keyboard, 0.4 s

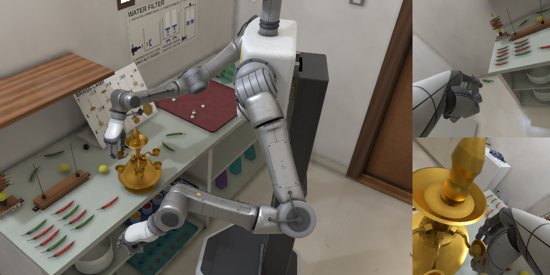R -346 1046 1283, 5 100 6, -36 7 -93, 33, tips 15 26 134, 26 76 135, 6 75 136, -11 47 60. L -177 986 732, 0 100 0, 100 0 -3, 0, tips 27 -85 102, 31 -119 131, 6 -43 70, -11 -41 64. Base. Camera 1189, 1 60 80, 100 -2 0

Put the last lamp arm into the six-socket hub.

R> z12 thumb -1 -9 0 index 0 7 0 middle 0 8 0 ring 0 -1 3
